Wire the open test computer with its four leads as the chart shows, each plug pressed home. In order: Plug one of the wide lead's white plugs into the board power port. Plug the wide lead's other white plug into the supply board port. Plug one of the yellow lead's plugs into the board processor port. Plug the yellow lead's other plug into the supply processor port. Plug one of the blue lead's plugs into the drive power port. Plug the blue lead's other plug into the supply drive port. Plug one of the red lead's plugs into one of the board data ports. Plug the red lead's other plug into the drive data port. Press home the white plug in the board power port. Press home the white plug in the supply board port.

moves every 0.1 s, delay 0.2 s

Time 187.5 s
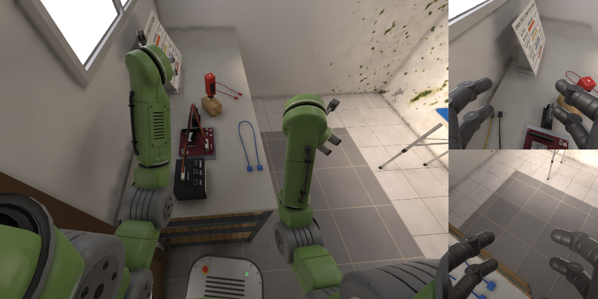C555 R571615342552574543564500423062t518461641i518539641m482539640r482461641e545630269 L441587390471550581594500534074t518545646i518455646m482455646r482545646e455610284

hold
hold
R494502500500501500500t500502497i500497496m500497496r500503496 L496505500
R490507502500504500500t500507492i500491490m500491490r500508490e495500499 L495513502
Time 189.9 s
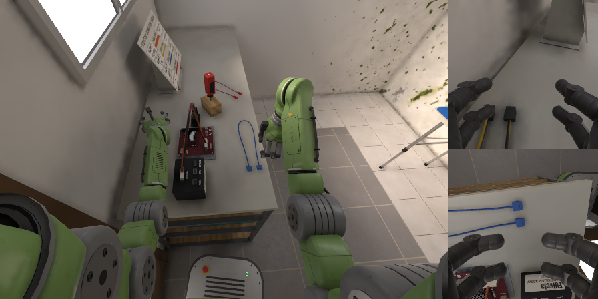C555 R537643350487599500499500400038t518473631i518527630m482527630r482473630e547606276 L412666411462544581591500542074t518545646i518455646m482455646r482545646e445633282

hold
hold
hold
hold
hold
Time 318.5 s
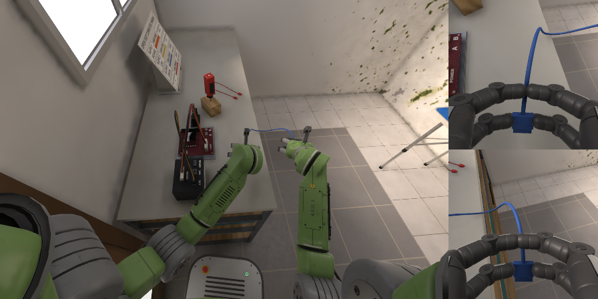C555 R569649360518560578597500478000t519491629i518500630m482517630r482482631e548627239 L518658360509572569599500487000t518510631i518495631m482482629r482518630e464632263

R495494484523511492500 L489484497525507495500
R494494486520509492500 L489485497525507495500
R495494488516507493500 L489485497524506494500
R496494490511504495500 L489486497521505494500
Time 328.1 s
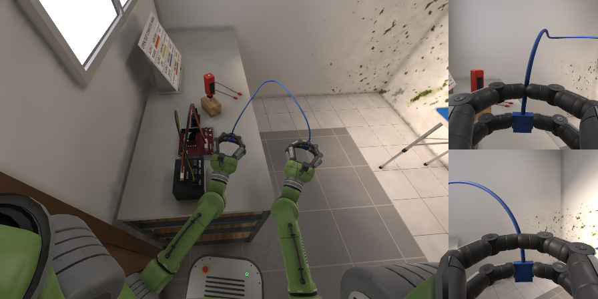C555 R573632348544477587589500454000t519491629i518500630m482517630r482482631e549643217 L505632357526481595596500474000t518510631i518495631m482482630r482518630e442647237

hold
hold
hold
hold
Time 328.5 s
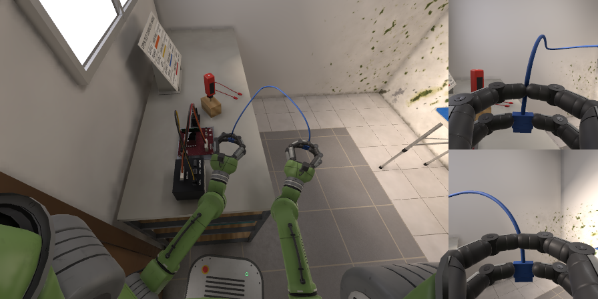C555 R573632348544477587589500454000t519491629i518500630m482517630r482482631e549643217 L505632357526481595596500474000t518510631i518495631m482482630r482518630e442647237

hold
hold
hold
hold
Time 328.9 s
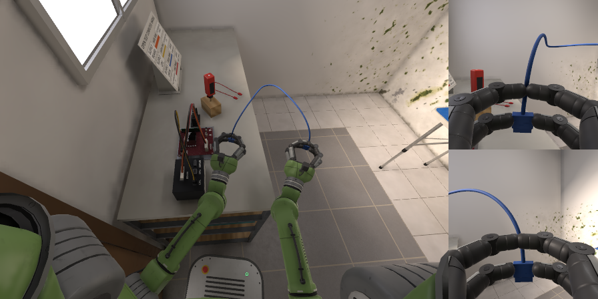C555 R573632348544477587589500454000t519491629i518500630m482517630r482482631e549643217 L505632357526481595596500474000t518510631i518495631m482482630r482518630e442647237

hold
hold
hold
hold
hold
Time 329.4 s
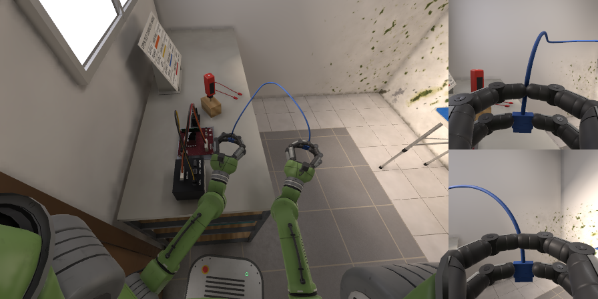C555 R573632348544477587589500454000t519491629i518500630m482517630r482482631e549643217 L505632357526481595596500474000t518510631i518495631m482482630r482518630e442647237

hold
hold
hold
hold
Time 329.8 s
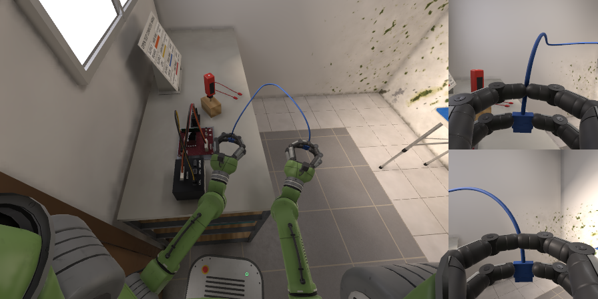C555 R573632348544477587589500454000t519491629i518500630m482517630r482482631e549643217 L505632357526481595596500474000t518510631i518495631m482482630r482518630e442647237

hold
hold
hold
hold
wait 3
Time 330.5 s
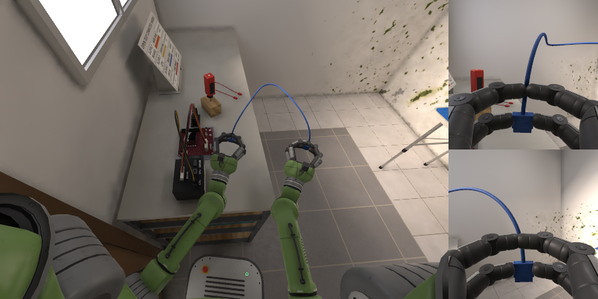C555 R573632348544477587589500454000t519491629i518500630m482517630r482482630e549643217 L505632357526481595596500474000t518510631i518495631m482482630r482518630e442647237

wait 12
B500497504
B499486516
B497471533
B497459546
B497456550
B497461543
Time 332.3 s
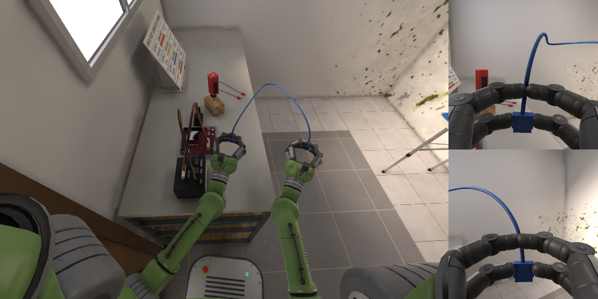C555 R574632348544477587589500454000t519491629i518500630m482517630r482482631e552643216 L506632357526481595596499474000t518510631i518495631m482482630r482518630e445647236

B497473529
hold
R491498502 B500499503
hold
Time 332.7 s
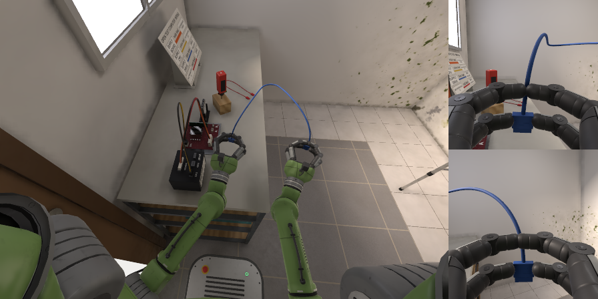C555 R572633348545478587589501454000t519491629i518500630m482517630r482482630e546643218 L504632358526481595596501474000t518510631i518495631m482482630r482518630e438647238

B500500502
B500498502
B500496504
B500495504
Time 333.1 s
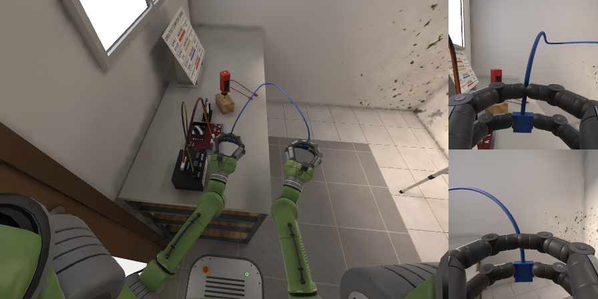C555 R573632348544477587589500454000t519491629i518500630m482517630r482482630e551643216 L505632357526481595596499474000t518510631i518495631m482482630r482518630e443647236

B499495505
B499495506
B499495507
B500494507
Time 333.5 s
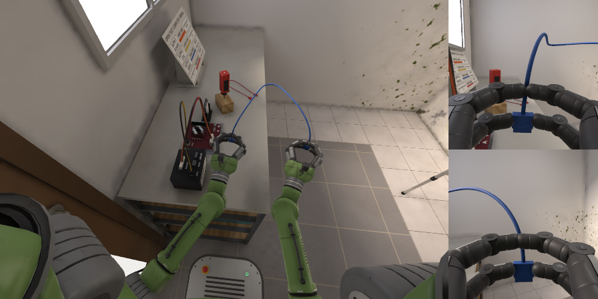C555 R573633348545478587589501454000t519491629i518500630m482517630r482482630e548643217 L505632357526481595596500474000t518510631i518495631m482482630r482518630e441647237

B499493507
B499492508
B499492509
B499492510
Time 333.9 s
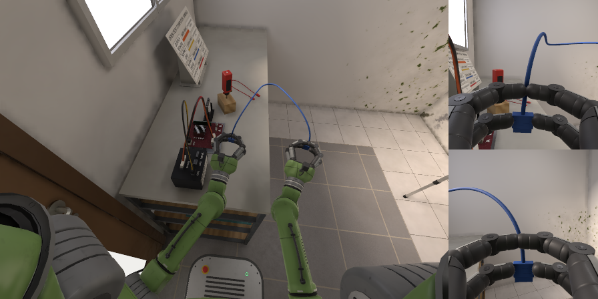C555 R574632348544477587589500454000t519491629i518500630m482517630r482482630e550643217 L505632357526481595596500474000t518510631i518495631m482482630r482518630e442647237

B499491510
B499491510
B499491511
B499490511
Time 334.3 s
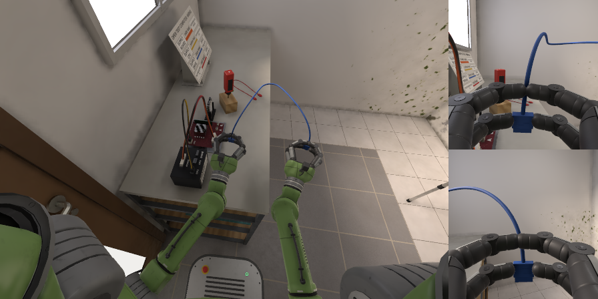C555 R573632348544477587589500454000t519491629i518500630m482517630r482482630e549643217 L505632357526481595596500474000t518510631i518495631m482482630r482518630e442647237

B499489512
B499489512
B499489513
B499489513
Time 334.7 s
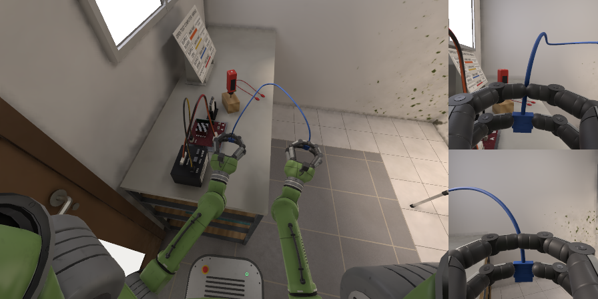C555 R574632348544477587589500454000t519491629i518500630m482517630r482482630e549643217 L505632357526481595596500474000t518510631i518495631m482482630r482518630e442647237

B499489513
B499489513
B499489513
B499488513
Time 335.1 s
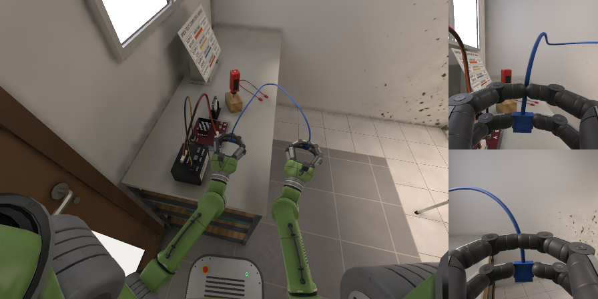C555 R573632348544477587589500454000t519491629i518500630m482517630r482482630e549643217 L505632357526481595596500474000t518510631i518495631m482482630r482518630e442647237

B499488513
B499488513
B499489513
B498489513
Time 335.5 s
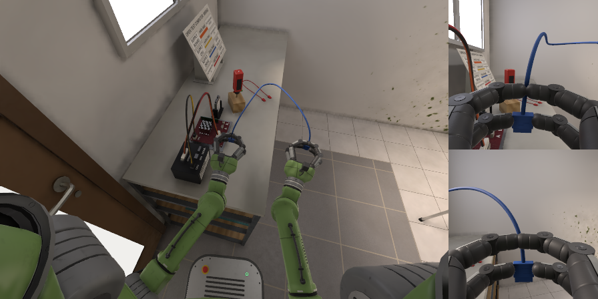C555 R574632348544477587589500454000t519491629i518500630m482517630r482482630e549643217 L505632357526481595596500474000t518510631i518495631m482482630r482518630e442647237

B498489513
B499489513
B499489513
B499489512
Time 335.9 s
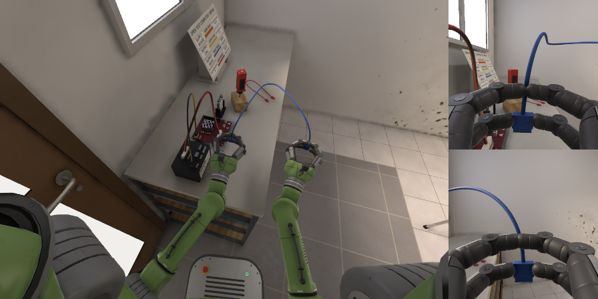C555 R573632348544477587589500454000t519491629i518500630m482517630r482482630e549643217 L505632357526481595596500474000t518510631i518495631m482482630r482518630e442647237

B499489512
B499489512
B499490511
B499491510
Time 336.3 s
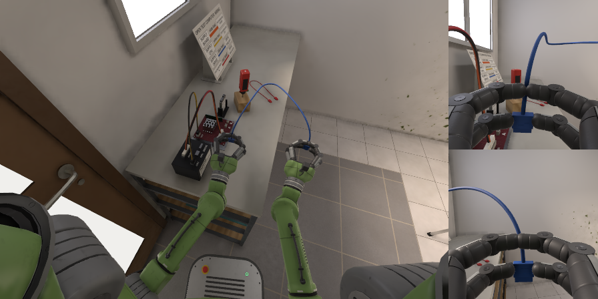C555 R573632348545477587589500454000t519491629i518500630m482517630r482482630e549643217 L505632357526481595596500474000t518510631i518495631m482482630r482518630e442647237

B499491510
B499491510
B499492510
B499493509
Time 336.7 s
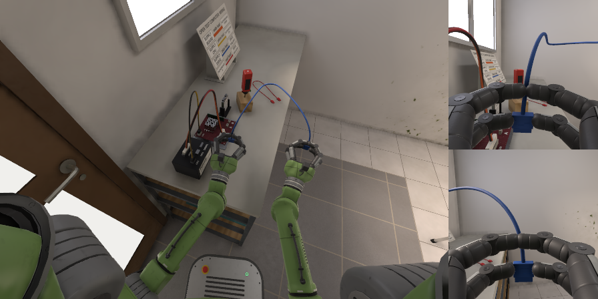C555 R573632348544477587589500454000t519491629i518500630m482517630r482482630e549643217 L505632357526481595596500474000t518510631i518495631m482482630r482518630e441647237

B499493508
B500493507
B500494507
B500495506
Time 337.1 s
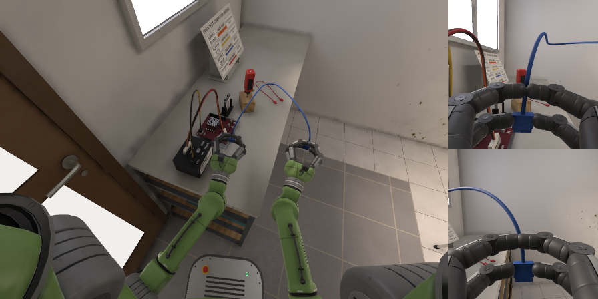C555 R573632348544477587589500454000t519491629i518500630m482517630r482482630e549643217 L505632357526481595596500474000t518510631i518495631m482482630r482518630e441647237

B499495505
B499496505
B499497504
B500497503
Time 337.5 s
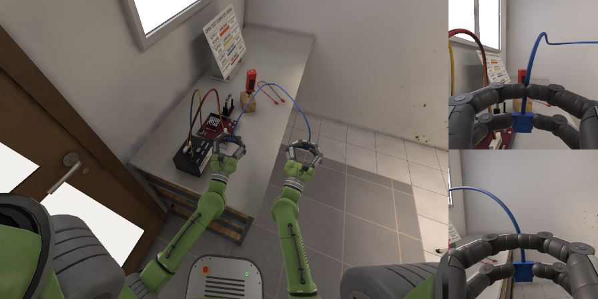C555 R573632348544477587589500454000t519491629i518500630m482517630r482482630e549643217 L505632357526481595596500474000t518510631i518495631m482482630r482518630e441647237

B500498502
B500498502
hold
B500495505
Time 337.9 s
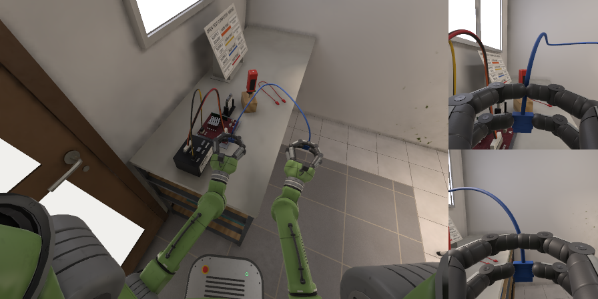C555 R573632348544477587589500454000t519491629i518500630m482517630r482482630e549643217 L505632357526481595596500474000t518510631i518495631m482482630r482518630e442647237

B498485518
B497470535
B497459547
B497456548
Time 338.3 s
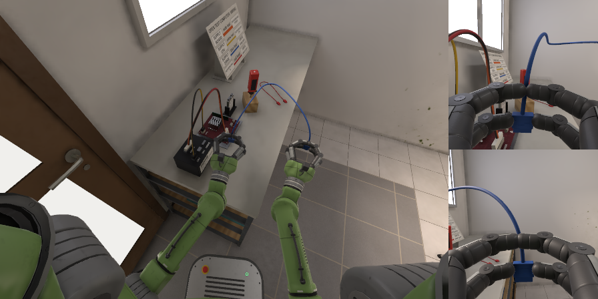C555 R574632348544477587589500454000t519491629i518500630m482517630r482482630e551643216 L506632357526481595596499474000t518510631i518495631m482482630r482518630e443647237

B497464540
B498478524
hold
B500500501
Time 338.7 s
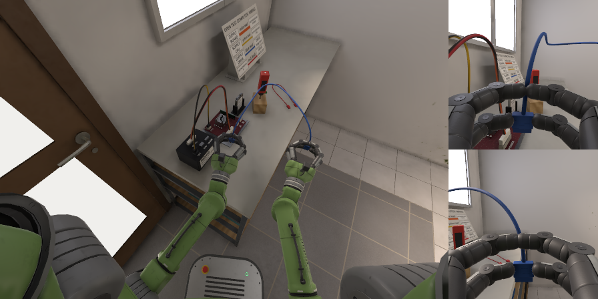C555 R573633348545478587589501454000t519491629i518500630m482517630r482482630e547643218 L505632358526481595596500473000t518509631i518495631m482482630r482518630e440647238

B500501501
B500499503
B500497503
B500496504
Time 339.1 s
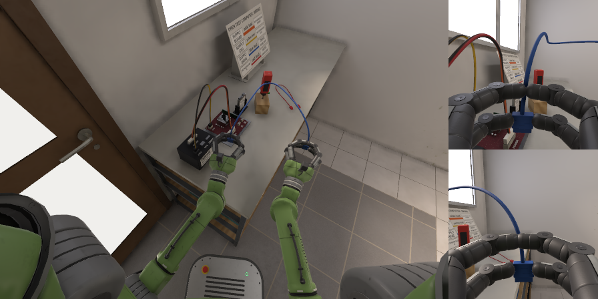C555 R573632348544477587589500454000t519491629i518500630m482517630r482482630e551643216 L505632357526481595596499474000t518509631i518495631m482482630r482518630e443647236

B499495505
B499494506
B499494507
B500494508
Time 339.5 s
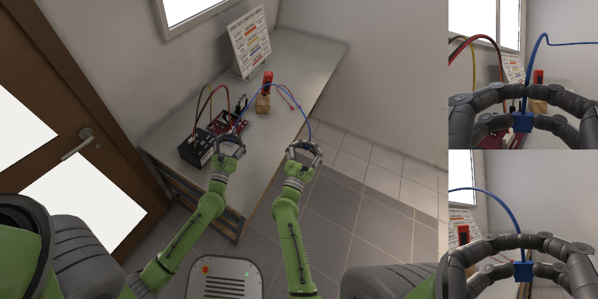C555 R573633348545478587589501454000t519491629i518500630m482517630r482482630e548643217 L505632357526481595596500474000t518509631i518495631m482482630r482518630e441647237

B499493508
B499492509
B499491510
B499491510
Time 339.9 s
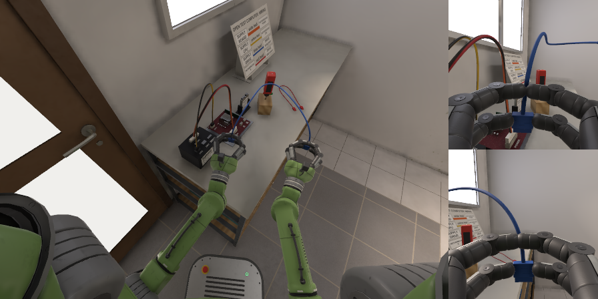C555 R574632348544477587589500454000t519491629i518500630m482517630r482482630e550643217 L505632357526481595596500474000t518509631i518495631m482482630r482518630e442647237

B499490510
B499490511
B499490512
B499490512
